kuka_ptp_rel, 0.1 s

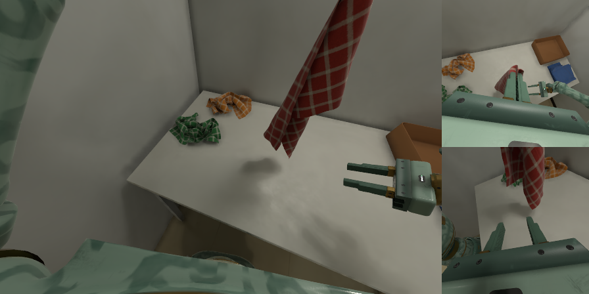R joints 101 102 -112 126 148 -42 -62, 378 -298 204, 41 76 -50, 88 -47 0, 47. L joints 130 -5 -61 55 123 -105 60, 503 -125 609, 45 -52 -73, -69 -72 8, 2. Torso joints 321. Base. Head 9 52. Camera 147 11 551, 61 9 -78, 15 -99 0

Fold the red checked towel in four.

L: PTP_REL {A1 0.26, A2 0.17, A3 -0.44, A4 -0.17, A5 0.65, A6 -0.03, A7 2.90}
L: GRIP(0.0)
